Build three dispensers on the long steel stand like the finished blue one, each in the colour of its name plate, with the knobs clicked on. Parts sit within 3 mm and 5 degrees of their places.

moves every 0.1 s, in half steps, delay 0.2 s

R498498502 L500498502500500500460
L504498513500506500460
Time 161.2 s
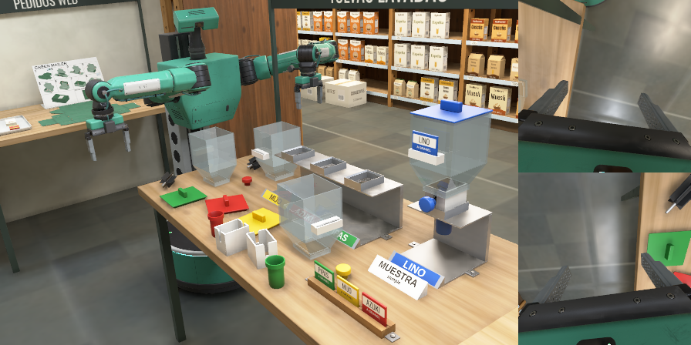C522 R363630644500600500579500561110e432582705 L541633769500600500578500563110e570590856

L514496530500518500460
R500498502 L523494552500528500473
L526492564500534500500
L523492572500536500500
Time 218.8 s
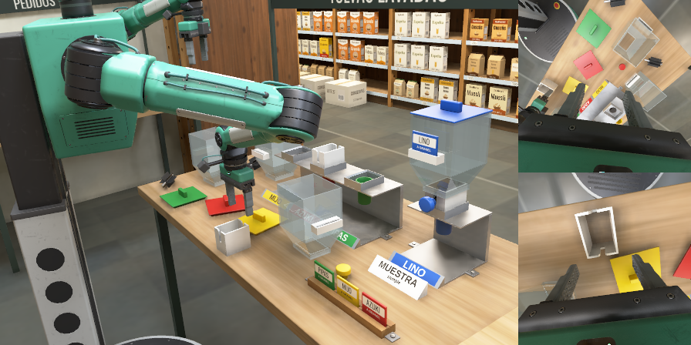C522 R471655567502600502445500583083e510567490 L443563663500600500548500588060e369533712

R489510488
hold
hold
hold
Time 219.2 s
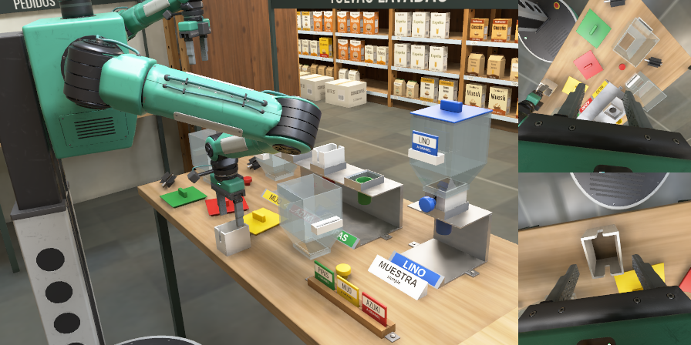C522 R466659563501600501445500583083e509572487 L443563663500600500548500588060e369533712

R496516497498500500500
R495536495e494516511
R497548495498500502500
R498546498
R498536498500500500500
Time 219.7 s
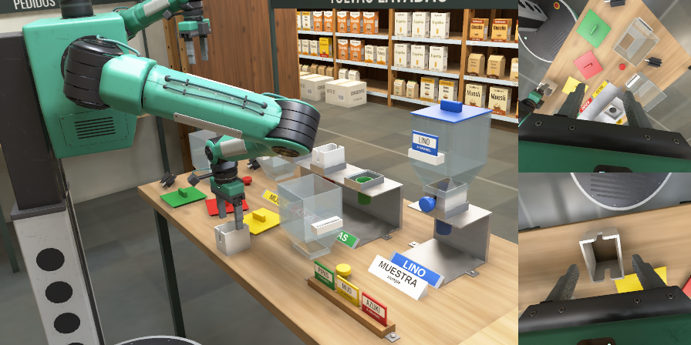C522 R466663563501600500444501583083e508574488 L443563663500600500548500588060e369533712

R498524498
R498512498
R498504498
hold
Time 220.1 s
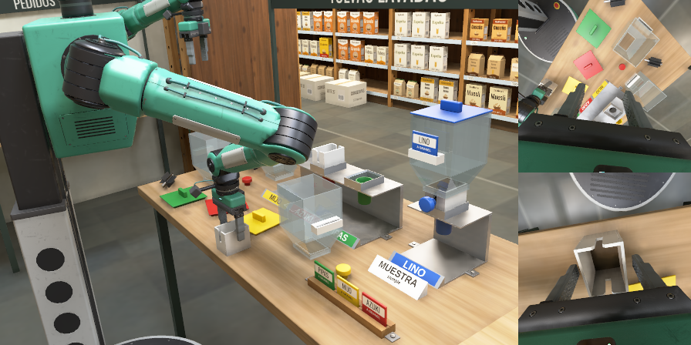C522 R466670563501600500444501583083e507578489 L443563663500600500548500588060e369533712

hold
R500498498500500500460
R500498498500500500460
R500498498500500500460
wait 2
R498500498
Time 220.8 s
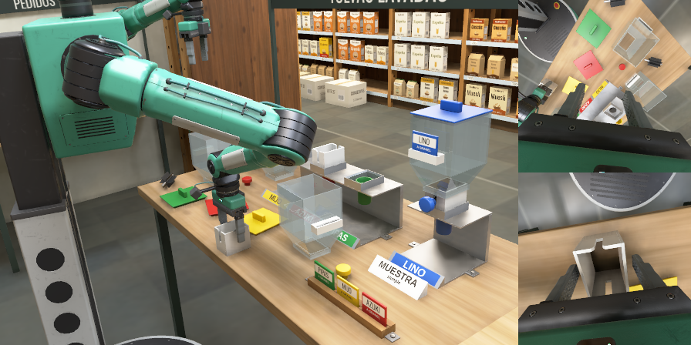C522 R466671563501600500444501583083e506578489 L443563663500600500548500588060e369533712

R498500498500500500460
R498500498500500500490
R502488500500500500490
R508468503500500500490
R523444511e516460502
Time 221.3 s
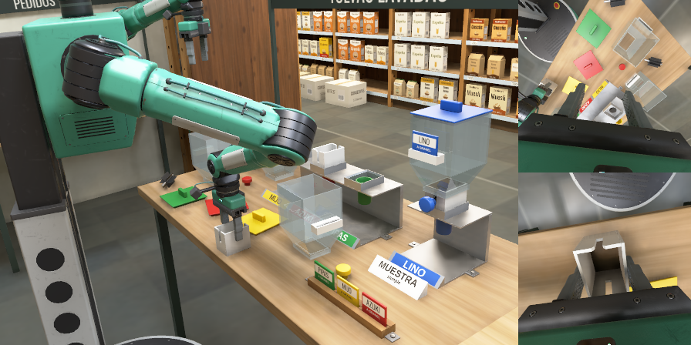C522 R466671563501600500444501583059e506578489 L443563663500600500548500588060e369533712

R539426521e520446503
R557418528e520438503
R566416533e518438502
R570418534e516440504
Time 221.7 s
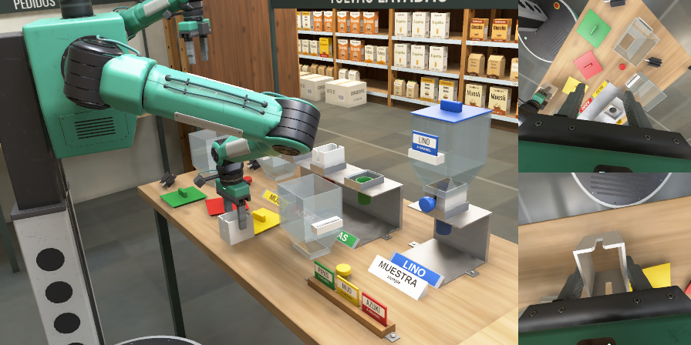C522 R471662565501600500444501583059e509571489 L443563663500600500548500588060e369533712

R572420532e514440504
R574420532502502500500
R574422532
R577426531
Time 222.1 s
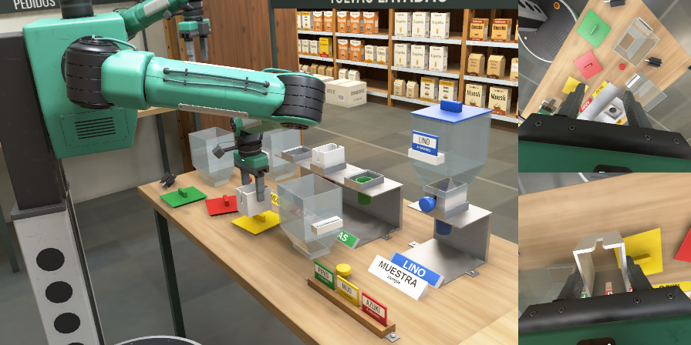C522 R483647572501600500444501583059e512559490 L443563663500600500548500588060e369533712

R581428531
R585432530e504460517
R587436528
R591442527500502498500
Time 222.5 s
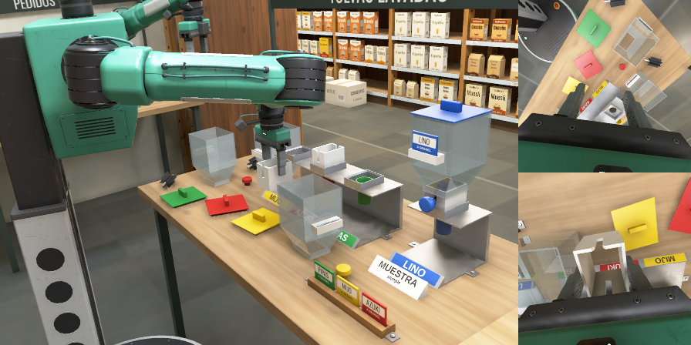C522 R502629580500600500445500584059e514550491 L443563663500600500548500588060e369533712

R596454519
R603468512e500490518
R606488504e499498522
R608506494502502500500e499508522
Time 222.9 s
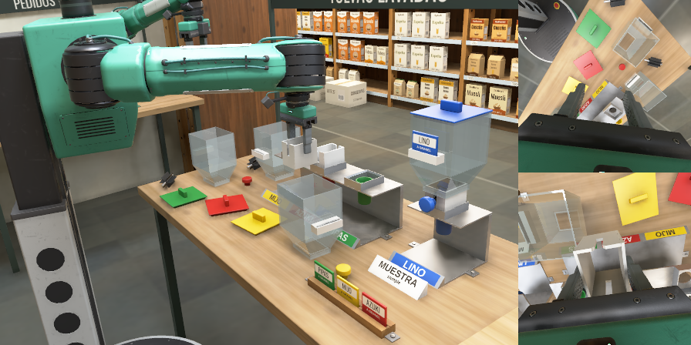C522 R521618586501600500446501584059e514544494 L443563663500600500548500588060e369533712

R607522484
R604528480
R598528477
R582526477
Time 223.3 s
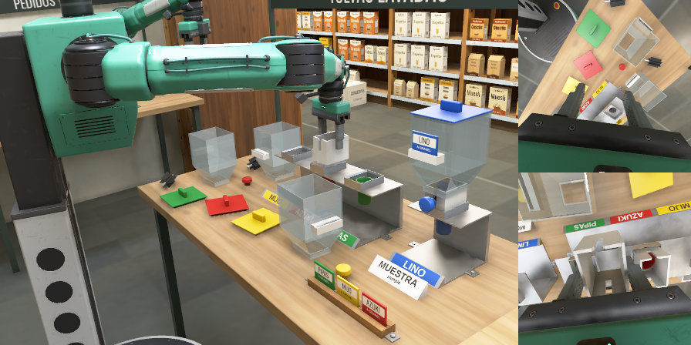C522 R543618585500600500447500585059e514545498 L443563663500600500548500588060e369532712

R557526481
R530520488
R511510493
hold
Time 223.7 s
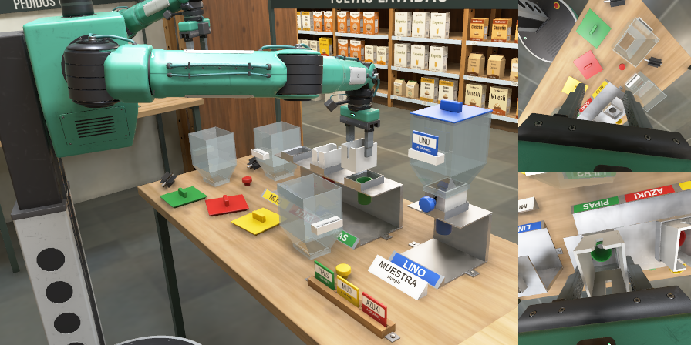C522 R561624582500600500447500585059e513550503 L443563663500600500548500588060e369532712

hold
hold
R500512500500500498500
R504526503498500498500
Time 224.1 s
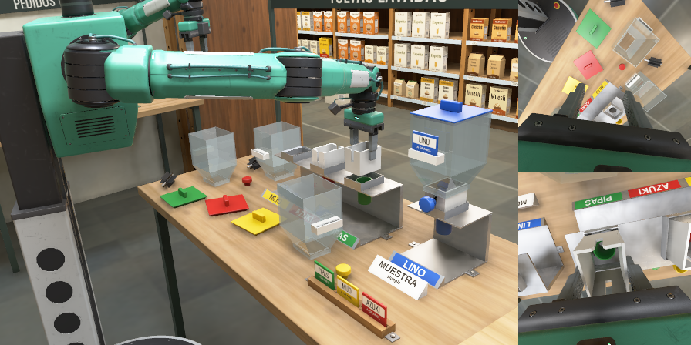C522 R562625581501600500447500585059e513551504 L443563663500600500548500588060e369532712

R502534500e495516522
R500534498e497516520
R499534496
R498530498
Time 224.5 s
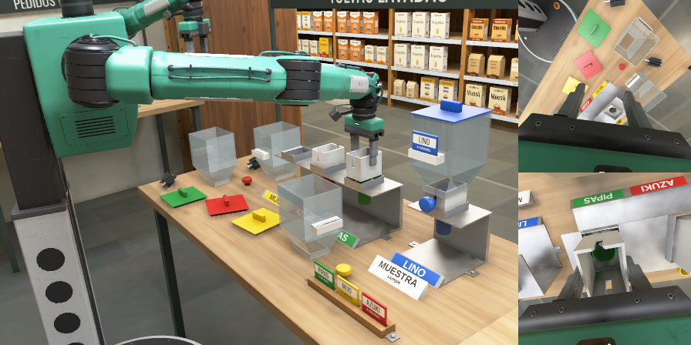C522 R563631582502600499447502585059e512553506 L443563663500600500548500588060e369532712

R498518498
hold
hold
R499500496500500500515
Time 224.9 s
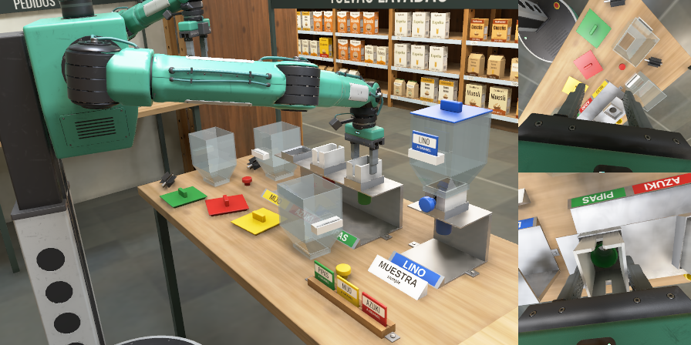C522 R563636582502600499447502585059e512556507 L443563663500600500548500588060e369533712

hold
hold
hold
R498494498 L496500499500502500500
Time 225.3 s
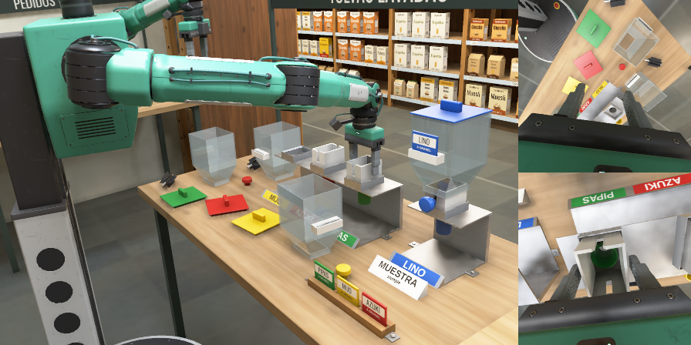C522 R563636582502600499447502584074e512556507 L443563663500600500548500588060e369533712

R498476498 L485518508500508500500
R496456497 L473540519498516502500
R489438494500492498500 L461560531495524503500
R477430491502484500500e508458473 L456570538495528503472
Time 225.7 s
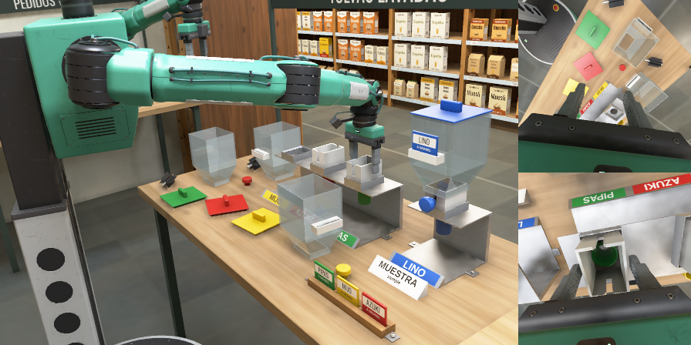C522 R564634582502600499447502585074e512556507 L441566664500600500551500586060e367534712

R459434476500474500500e508460455 L454578538495530503500
R440440464500466500500e505460434 L455582534495532503500
R432448450500462500500 L458584531497532504500
R433450442500460500486 L460586527497532504500e452510481
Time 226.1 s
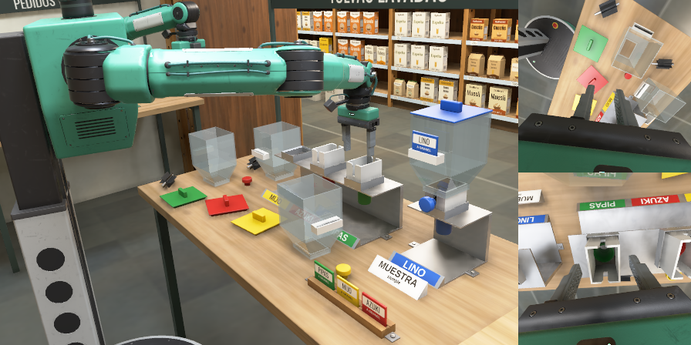C522 R557621579502600499436502576074e514548500 L433581672497600496567505574032e352539710

R438456435500460502500 L463590521497532506500e466512485
R445456430500462502500 L465592518497532506500e475508491
R458456422500462502500 L466592514497532504500
R469456415500462502500 L464594509497532504500
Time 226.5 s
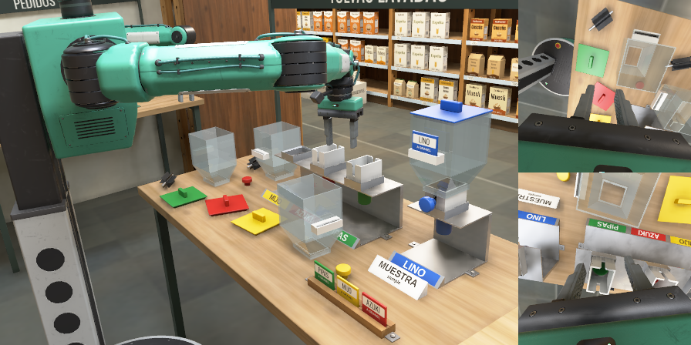C522 R544611567503600500417502556060e513541482 L425600678492600494582510556032e340542706

R480456410500460502500e477474418 L465592503499532506500
R486458409500460500500 L466592501499532506500
R490458408500462500500 L464592501499532506500
R492456410500462502500 L462592501499532504500
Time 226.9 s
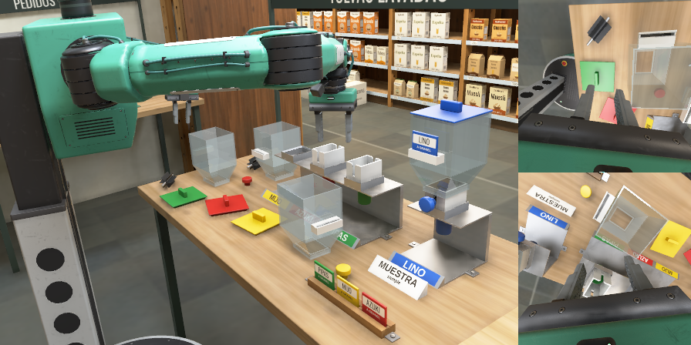C522 R538602550502600501405502530060e510536464 L418620680487599495592514535032e338542705

R492456410498462502500 L458592498499532504500
R490454410498462500500 L454590498499532506500
R484452413500462500500e455484427 L452588498499532506500
R479452414500462502500e455484433 L452586498501530506500
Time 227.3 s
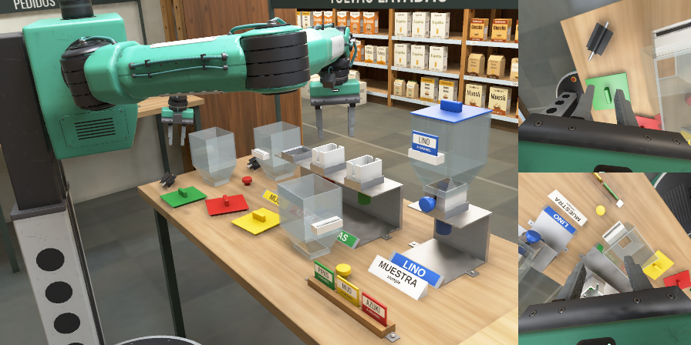C522 R537593532502600500400502503060e502533447 L409640680482598497598518513032e341542706

R473450416498462502500e452490435 L452584498501530504500
R469452419498462500500e451494441 L454578498501528504500
R464452422500462500500e448496440 L464562499499524504500
R463454428500464500500e449498447 L476542499500516502500
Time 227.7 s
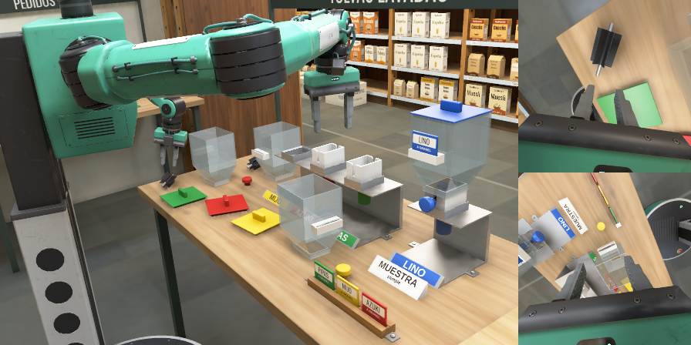C522 R532583515501600500403501476060e492530432 L399658680478597502597522491032e347543709

R470464441500472500500 L488520500
R475476458500480500500 L494506497500502500500
R487488478498490502500
R495496491498496502500
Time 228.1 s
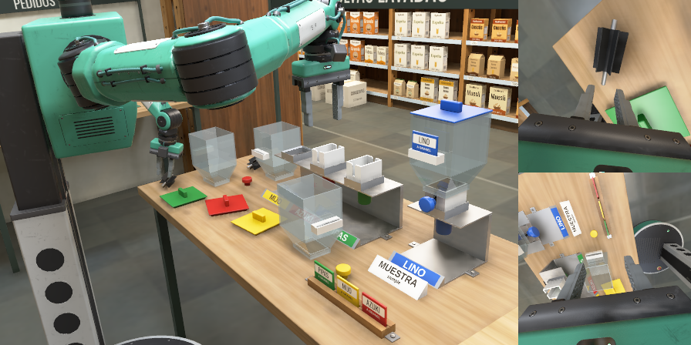C522 R526575501502600501411502454060e481530420 L395666680477597504595524482032e352546710

hold
hold
R496498499 L492516501502498500500
L485534504504498501500
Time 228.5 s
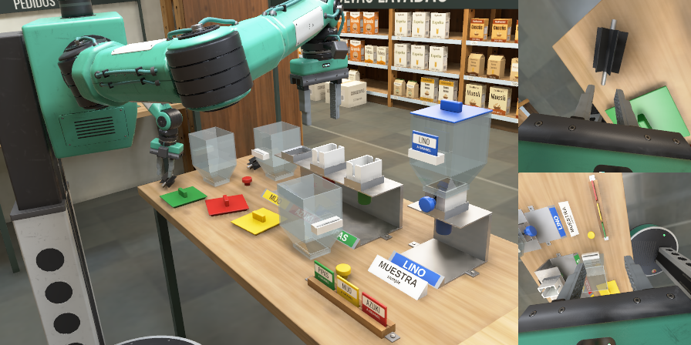C522 R525574500501600500413501451060e480530419 L395666680476597504595524481032e352546710

L485546504502498500500
L488544502
L490536503
L492524501
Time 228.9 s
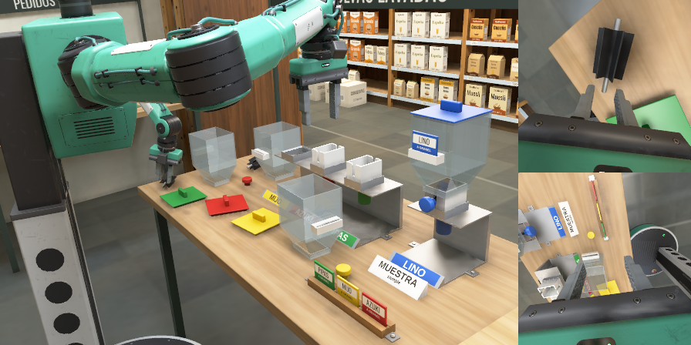C522 R525574500501600500413501451060e480530419 L393673681476597505595524483032e356548711

L496512499
hold
hold
hold
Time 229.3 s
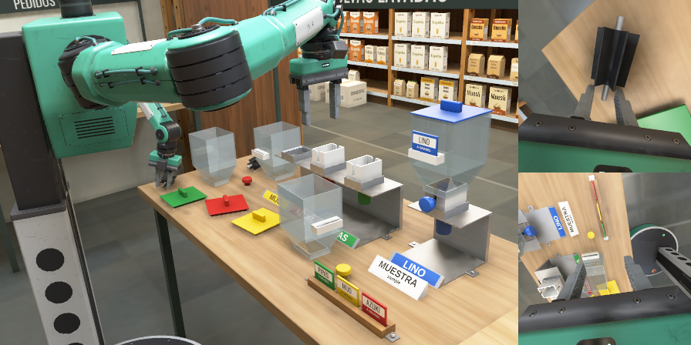C522 R525574500501600500413501452060e480530419 L392678681476597505595524483032e359551711

L498498500500500498468
hold
hold
hold
L503488494
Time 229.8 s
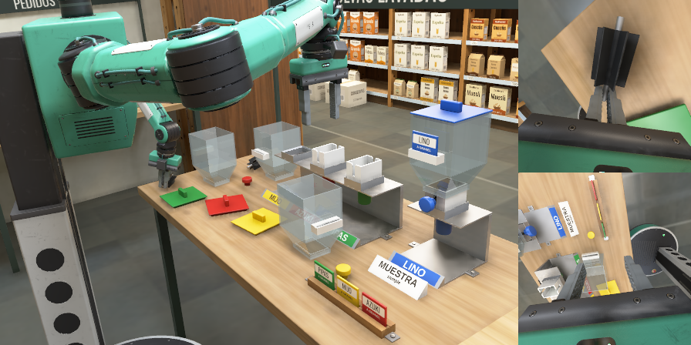C522 R525574500501600500413501452060e480530419 L392678681477597505596524483008e359551711

L508468487
L518452470
L533444448
L552444430
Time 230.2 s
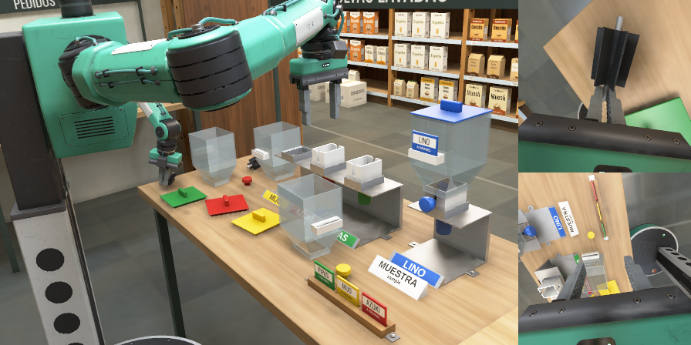C522 R525574500501600500413501452060e480530419 L393674679477597505596524483008e358550711

L561448425
L563450424
L567450424
L568452427
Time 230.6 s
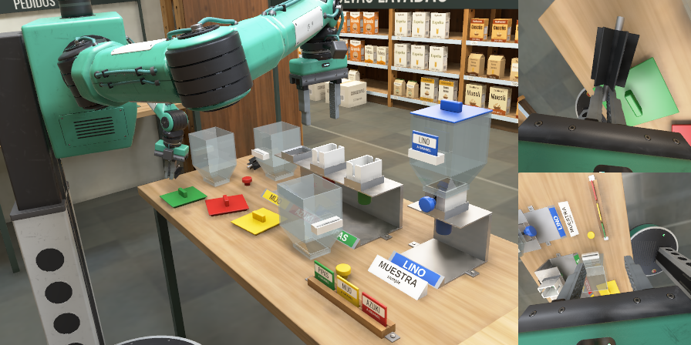C522 R525574500501600500413501452060e480530419 L404663666477597505596524483008e362551711

L572454427
L576454432500502500500
L579454436500506500500
L582456443499512496500
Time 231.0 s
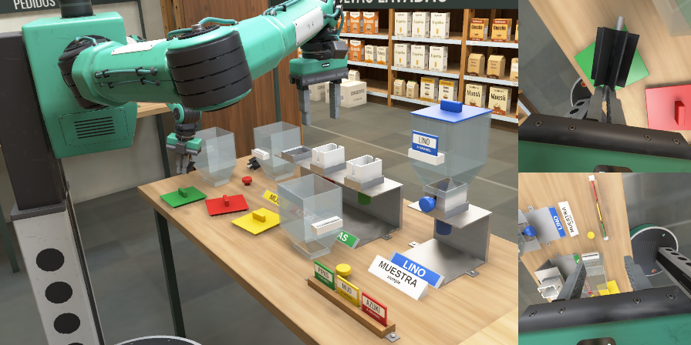C522 R525574500501600500413501452060e480530419 L419653651477597505596524483008e378556712

L588456445499518494500
L591458452497522494500
L595458456497524494500
R498498500 L598460463497524492500
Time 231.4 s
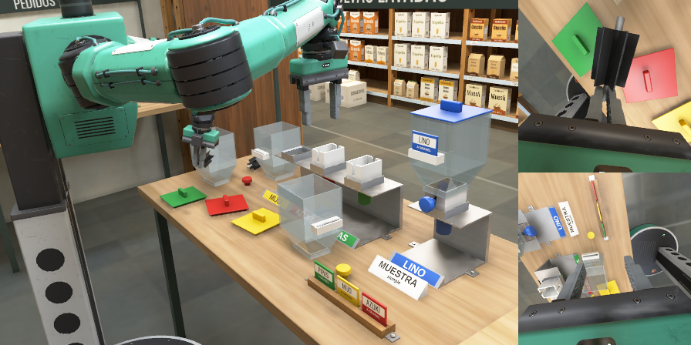C522 R525574500501600500413501451060e480530419 L435645640479598507594522475008e399559709

L597460467497522492500e583482469
L601462469497522494500e579480468
L603462472497524494500
L602464474497524494500
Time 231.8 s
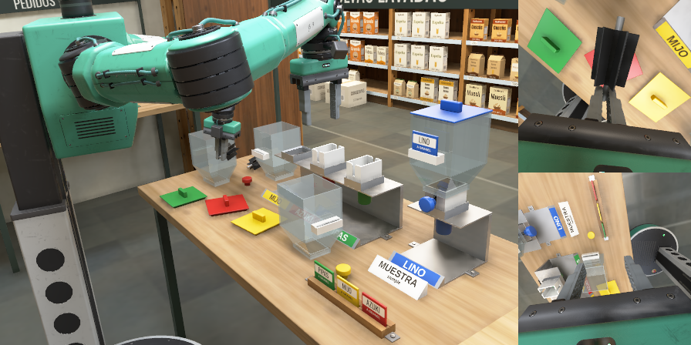C522 R525574499501600500413501452060e479530419 L458636632486599508589516458008e416557703

L604466478497524494500
L604466478495522493500
L604468478495522491500
L604468476495522491500
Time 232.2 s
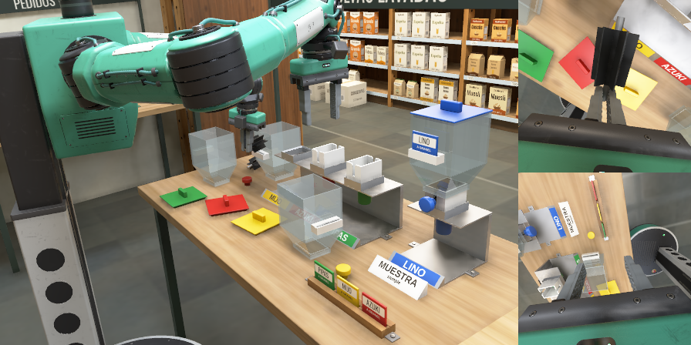C522 R525574499501600500413501452060e479530419 L480629626490599507581512443008e430554696

L605470472495524493500e559484453
L603472468495524493500
L602476465495524493500
L598480461495522495500
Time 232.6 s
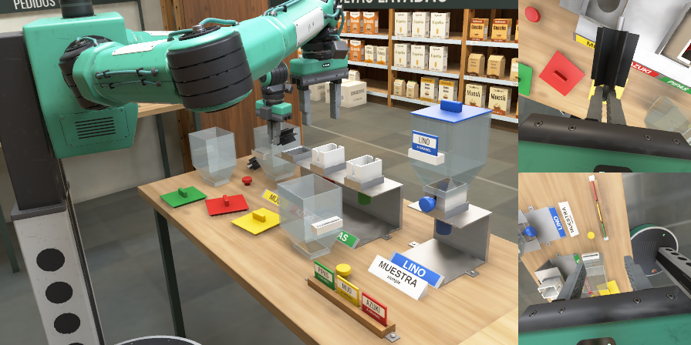C522 R525574499501600500413501452060e479530418 L503623621496600504571506430008e442552687

L595484456495522495500
L578492458495518495500
L553502469497512495500
L529506482499508496500
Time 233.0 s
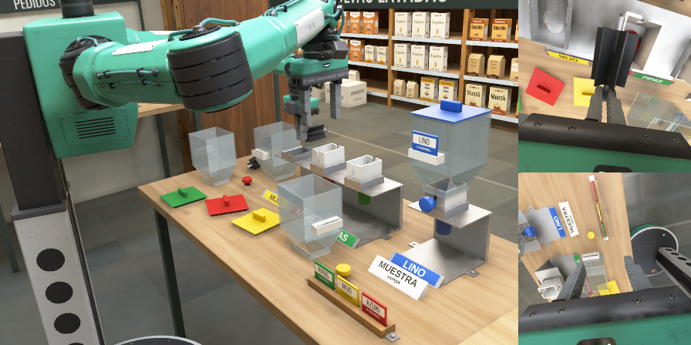C522 R525575499501600500413501452060e479530418 L523619613499600501558502419008e454551675

L509504493
hold
hold
hold
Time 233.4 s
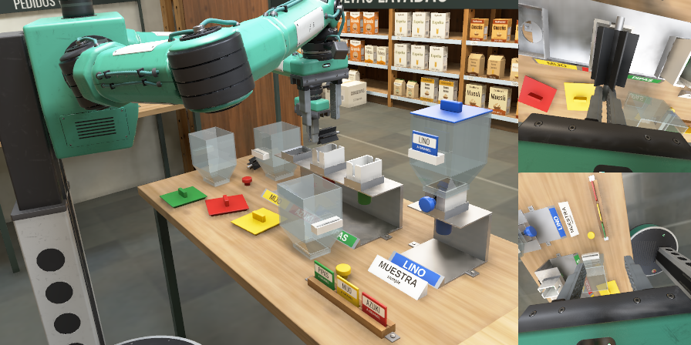C522 R525574499501600500413501452060e479530418 L529620609501600500554500416008e459552668

hold
hold
L497498506
hold
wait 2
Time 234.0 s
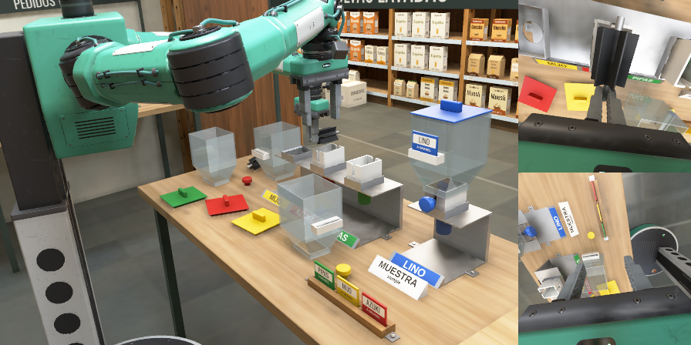C522 R525575499501600500413501452060e479530418 L529620609501600500554500416008e459552669

L500514502
L501530504e503510492
L501540504500500498500
L500538502
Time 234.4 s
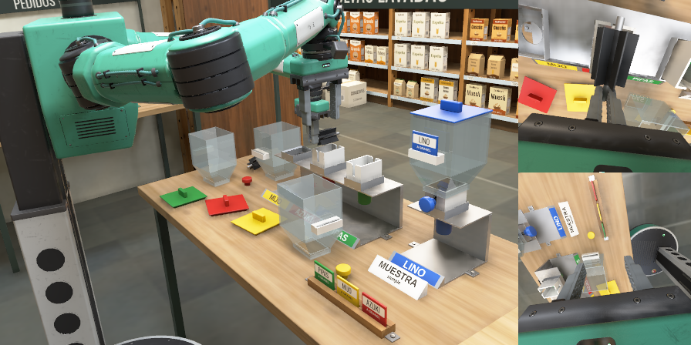C522 R525574499501600500413501452060e479530418 L529623610500600500554500416008e459553669

L496538501
L496536501
L498536502
L498534500
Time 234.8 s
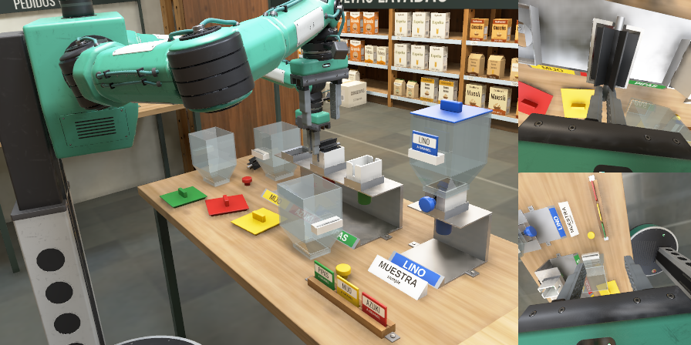C522 R525575499501600500413501452060e479530418 L530631610501600500554500416008e459556668

L498528500
L498522500
L498512502
hold
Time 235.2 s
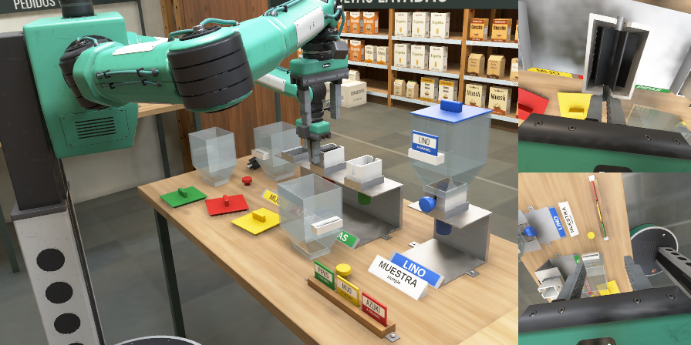C522 R525575499501600500413501452060e479530418 L530637610501600500554500416008e459561666

hold
L496500501500500500516
hold
hold
hold
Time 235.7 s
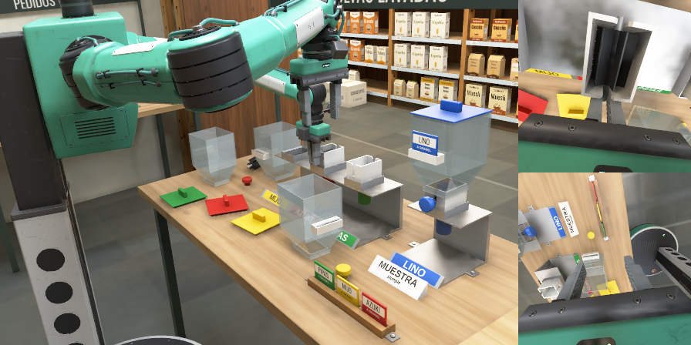C522 R525574499501600500413501452060e479530418 L530639610501600500554500416009e459562666

L494486499
L490466497
L478444495503496496500e496468518
L464432499505490493500e488458531
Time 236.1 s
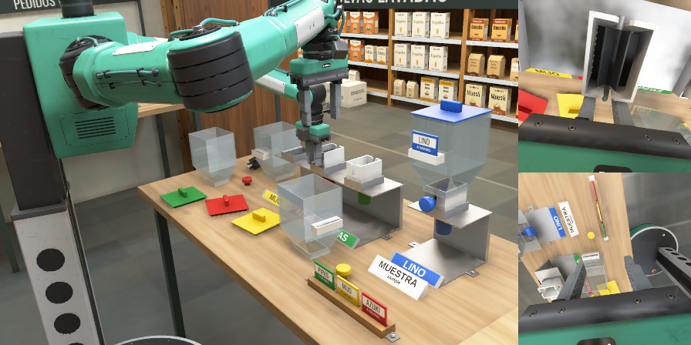C522 R525575499501600500413501452060e479530418 L529639610501600500554500416024e459561666

L444446513508482487500e476466543
L427484532512478485500e465482550
L416524551514474484535
L419546562517472482500
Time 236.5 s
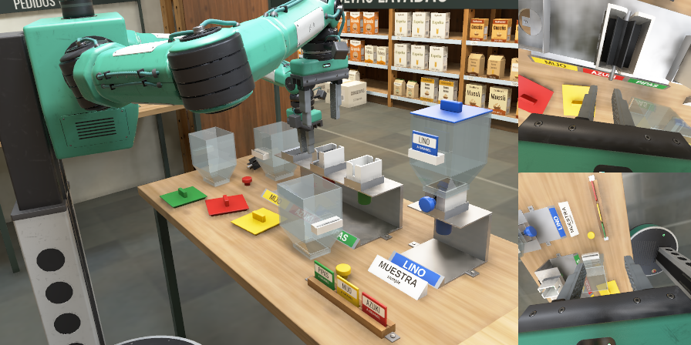C522 R525574499501600500413501452060e479530418 L523627610507600504560499420024e456554673

L424558566518472484500
L428560569518472484500
L431560575520472485500
L435558580520472487500
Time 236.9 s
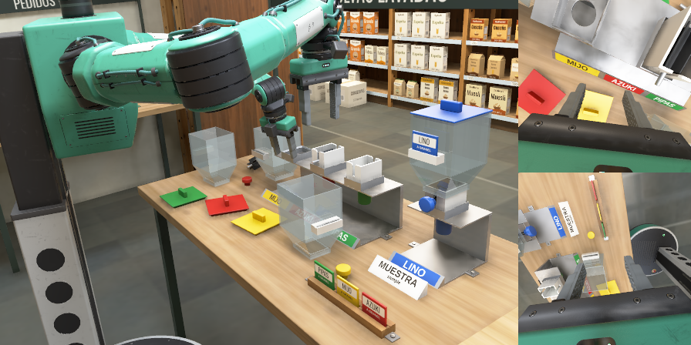C522 R525574499501600500413501452060e479530418 L508633620516597516572499431058e446556683

L440554587520472487500
L441550593522470487500e460522525
L442546597524470489500
L446542600523472491500
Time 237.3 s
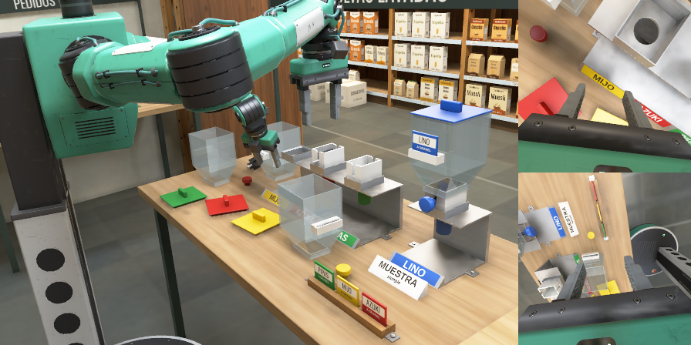C522 R525574499501600500413501452060e479530418 L493647637521591535586500449059e436562690

L450540604523472491500
L451536606523472493500
L452534604525472493500e470516512
L458530601525472495500e479510509
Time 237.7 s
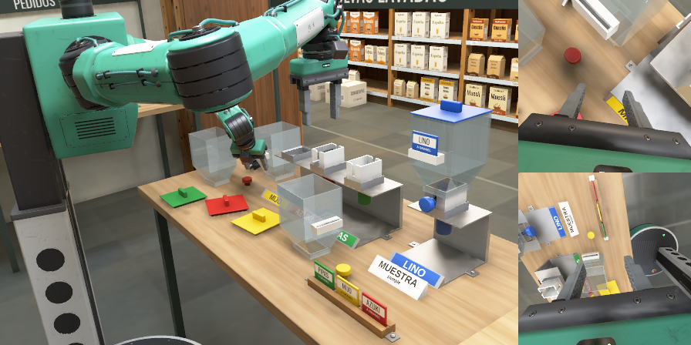C522 R525574499501600500413501452060e479530419 L482656658519582554595500468059e427566695

L465530582519480496500
L476528557510488499500
L486522532
hold
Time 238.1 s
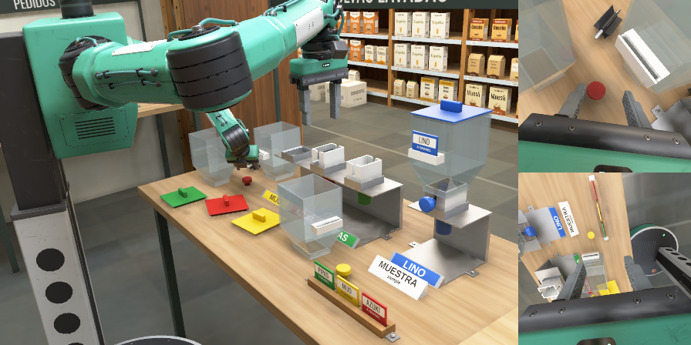C522 R525574499501600500413501452060e479530419 L473663678510572569599500486059e421569698

hold
hold
hold
hold
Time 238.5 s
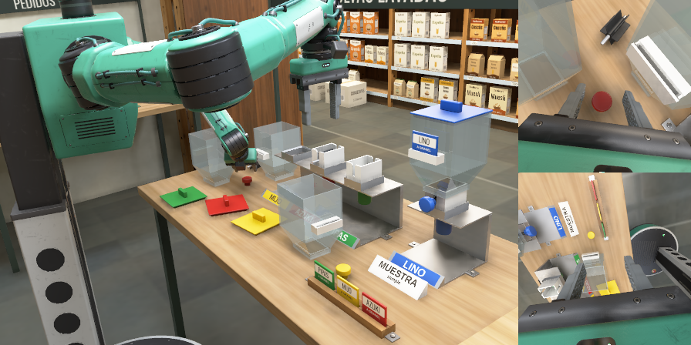C522 R525574499501600500413501452060e479530419 L472666682508571570599500488059e419570698

L500498498500500498500
hold
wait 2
L496516499
L496534499
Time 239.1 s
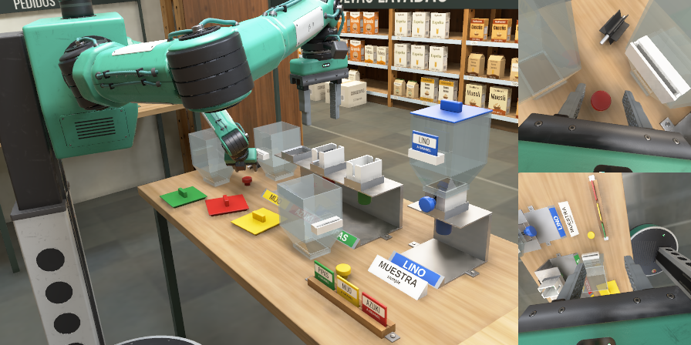C522 R525574499501600500413501452060e479530419 L472666682509571570599500488059e420570698

L496542499
L498540498
L498532500
L496524499
